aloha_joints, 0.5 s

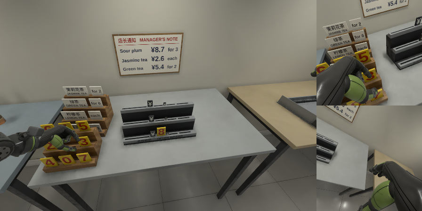R joints 139 67 -91 102 -84 98 -144, 411 -336 474, 0 0 -100, 100 0 0, 96, tips 15 -12 123, 21 106 124, 4 106 125, -13 107 122, -28 104 102. L joints 96 109 -107 126 74 -35 47, 378 396 160, 18 -40 -90, -95 -29 -6, 15, tips 15 -26 125, 15 -68 125, 6 -43 74, -10 -41 66, -21 -40 59. Torso joints 472. Base. Head 9 37. Camera 107 13 604, 79 12 -61, 15 -99 0
[1.677, 1.901, -1.863, 2.193, 1.295, -0.618, 0.823, 0.16, 0.015, -0.026, 0.125, 0.015, -0.068, 0.125, 0.006, -0.043, 0.074, -0.010, -0.041, 0.066, -0.021, -0.040, 0.059, 2.419, 1.168, -1.595, 1.780, -1.459, 1.713, -2.522, 1.00, 0.015, -0.012, 0.123, 0.021, 0.106, 0.124, 0.004, 0.106, 0.125, -0.013, 0.107, 0.122, -0.028, 0.104, 0.102, 0.472, 0.000, 0.000, 0.000, 0.150, 0.651]

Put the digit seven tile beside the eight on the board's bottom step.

[1.625, 1.823, -2.063, 2.126, 1.017, -0.408, 1.027, 0.00, 0.015, -0.038, 0.125, 0.015, -0.058, 0.126, 0.006, -0.044, 0.073, -0.010, -0.041, 0.066, -0.021, -0.040, 0.059, 2.419, 1.169, -1.595, 1.780, -1.458, 1.713, -2.522, 1.00, 0.015, -0.012, 0.123, 0.021, 0.106, 0.124, 0.004, 0.106, 0.125, -0.013, 0.107, 0.122, -0.028, 0.104, 0.102, 0.472, 0.000, 0.000, 0.000, 0.149, 0.651]
